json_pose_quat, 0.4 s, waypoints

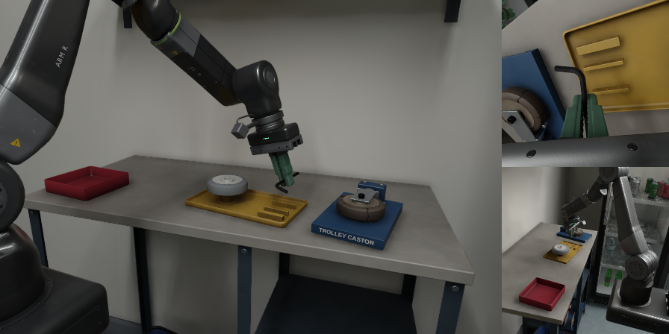R 504 -333 81, 8 -31 -95, 31 91 -27, 5. Base. Camera -221 -540 324, 89 36 -27, 38 -92 2
{"arm": {"position": [0.504, -0.333, 0.081], "rotation": [0.064, 0.152, 0.975, -0.150], "gripper": 0.005}, "base": [0.000, 0.000, 0.000]}

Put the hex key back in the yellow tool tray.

{"arm": {"position": [0.505, -0.307, 0.054], "rotation": [0.028, 0.048, 0.975, -0.214], "gripper": 0.000}}
